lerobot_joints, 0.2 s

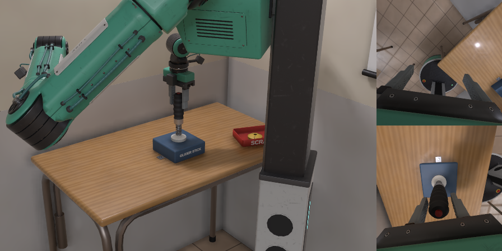R joints -10 66 -33 116 46 -66 -24, 321 -407 193, 0 0 -100, -90 43 0, 51. L joints 42 27 -65 104 49 -97 65, 493 89 293, 0 0 -100, 0 -100 0, 110. Torso joints 916. Base. Camera -243 1207 869, 28 -87 -41, -95 -31 1
{"right_j1.pos": -10.4, "right_j2.pos": 66.3, "right_j3.pos": -32.9, "right_j4.pos": 115.9, "right_j5.pos": 45.8, "right_j6.pos": -66.0, "right_j7.pos": -23.8, "right_grip.pos": 46, "left_j1.pos": 41.5, "left_j2.pos": 27.1, "left_j3.pos": -65.3, "left_j4.pos": 104.0, "left_j5.pos": 48.6, "left_j6.pos": -97.4, "left_j7.pos": 64.5, "left_grip.pos": 100, "t1.pos": 915.6, "forward.pos": 0.0, "left.pos": 0.0, "turn_left.pos": 0.0}

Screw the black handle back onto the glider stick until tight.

{"right_j1.pos": -5.9, "right_j2.pos": 68.7, "right_j3.pos": -39.0, "right_j4.pos": 115.8, "right_j5.pos": 46.8, "right_j6.pos": -63.6, "right_j7.pos": -49.7, "right_grip.pos": 46, "left_j1.pos": 41.5, "left_j2.pos": 27.1, "left_j3.pos": -65.3, "left_j4.pos": 104.0, "left_j5.pos": 48.6, "left_j6.pos": -97.4, "left_j7.pos": 64.5, "left_grip.pos": 100, "t1.pos": 915.7, "forward.pos": 0.0, "left.pos": 0.1, "turn_left.pos": 0.0}
